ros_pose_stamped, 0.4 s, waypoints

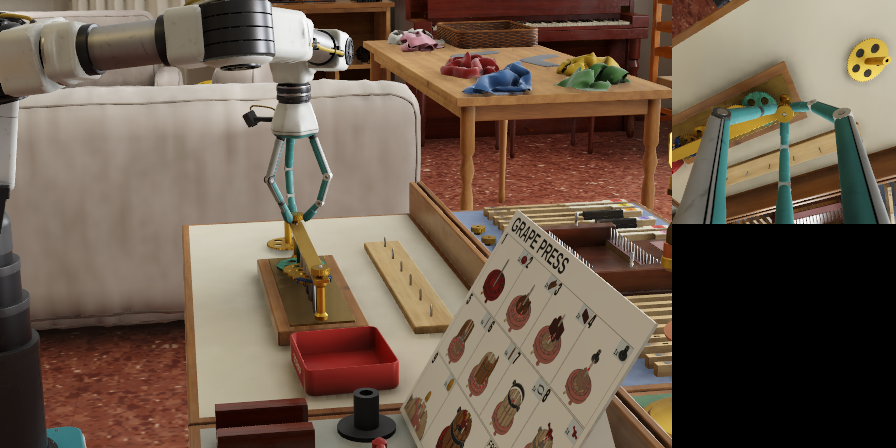R 542 -92 115, 0 0 -100, 88 47 0, 22, tips 0 -17 199, 16 8 200, -14 9 199. Camera 84 -1964 616, 26 93 -26, 96 -28 -2
pose: {position: {x: 0.5420, y: -0.0922, z: 0.1153}, orientation: {x: -0.514, y: -0.858, z: 0.001, w: 0.001}}
gripper: {position: 0.0215}
thumb: {thumb_x: 0.0000, thumb_y: -0.0171, thumb_z: 0.1995}
index: {index_x: 0.0162, index_y: 0.0077, index_z: 0.1998}
middle: {middle_x: -0.0137, middle_y: 0.0091, middle_z: 0.1987}

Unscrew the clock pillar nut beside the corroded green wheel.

pose: {position: {x: 0.5419, y: -0.0910, z: 0.1151}, orientation: {x: -0.390, y: -0.921, z: 0.001, w: 0.001}}
gripper: {position: 0.0069}
thumb: {thumb_x: 0.0000, thumb_y: -0.0055, thumb_z: 0.1961}
index: {index_x: 0.0018, index_y: -0.0036, index_z: 0.1946}
middle: {middle_x: 0.0010, middle_y: 0.0037, middle_z: 0.1932}
